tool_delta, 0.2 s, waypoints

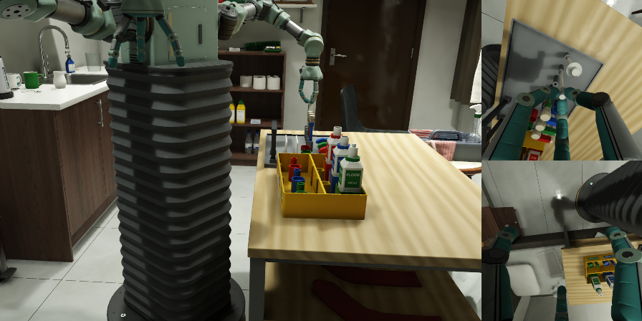R -210 87 964, 0 100 0, 66 0 75, 142, tips 0 -82 147, 71 41 147, -71 41 147. L 309 333 1858, 0 100 -1, 64 0 77, 10, tips 0 13 146, 11 -6 146, -12 -6 147. Base. Camera 525, 0 31 95, 100 -1 0

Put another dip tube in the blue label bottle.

R500500500500500500500 L500500471500500500490t500495498i493504496m506503496 B500500500
